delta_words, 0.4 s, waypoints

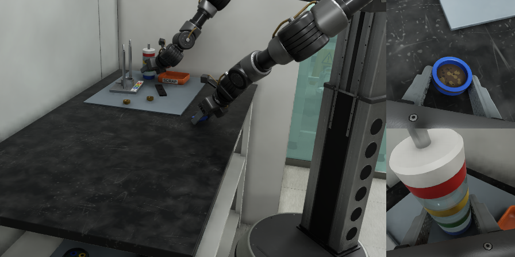R -175 517 1858, -51 50 70, 81 0 59, 53. L 52 550 1372, -46 76 45, 70 0 72, 53. Base. Camera 1348, 2 39 92, 100 -4 0

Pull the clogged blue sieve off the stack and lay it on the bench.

R up 16 tipaway 0 close 8 L left 1 away 1 tipaway 0 close 8 B500500500
